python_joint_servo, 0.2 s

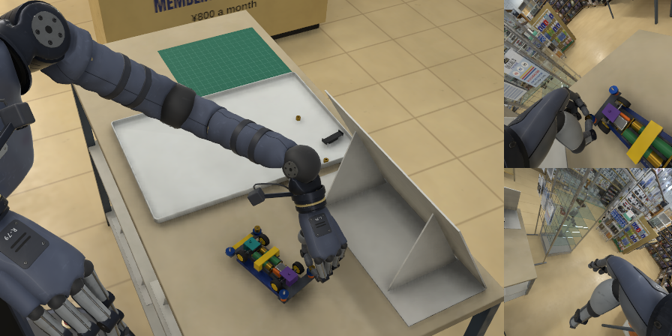R joints 112 52 -75 118 84 -97 65, 472 -189 468, 0 0 -100, 100 0 0, 96, tips 15 -12 123, 21 106 124, 4 106 125, -13 107 122, -28 104 102. L joints 32 35 -28 77 61 -62 -31, 604 264 45, 0 0 -100, -75 66 0, 2, tips 18 -34 106, 18 -58 107, 6 -44 72, -10 -42 64, -22 -40 59. Torso joints 735. Base. Camera 789 -417 1010, -30 65 -70, 91 42 0
right.servo_j([1.959, 0.908, -1.306, 2.062, 1.460, -1.698, 1.127])
right.gripper.move(0.096)
right.move_thumb(0.015, -0.012, 0.123)
right.move_index(0.021, 0.106, 0.124)
right.move_middle(0.004, 0.106, 0.125)
right.move_ring(-0.013, 0.107, 0.122)
right.move_little(-0.028, 0.104, 0.102)
left.servo_j([0.556, 0.610, -0.486, 1.343, 1.058, -1.076, -0.538])
left.gripper.move(0.002)
left.move_thumb(0.018, -0.034, 0.106)
left.move_index(0.018, -0.058, 0.107)
left.move_middle(0.006, -0.044, 0.072)
left.move_ring(-0.010, -0.042, 0.064)
left.move_little(-0.022, -0.040, 0.059)
torso.move(0.735)
base.move(0.000, 0.000, 0.000)

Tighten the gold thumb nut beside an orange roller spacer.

right.servo_j([1.959, 0.907, -1.307, 2.060, 1.459, -1.698, 1.126])
left.servo_j([0.557, 0.609, -0.486, 1.340, 1.058, -1.076, -0.540])
left.gripper.move(0.000)
left.move_thumb(0.016, -0.042, 0.103)
left.move_index(0.020, -0.050, 0.104)
left.move_ring(-0.010, -0.042, 0.063)
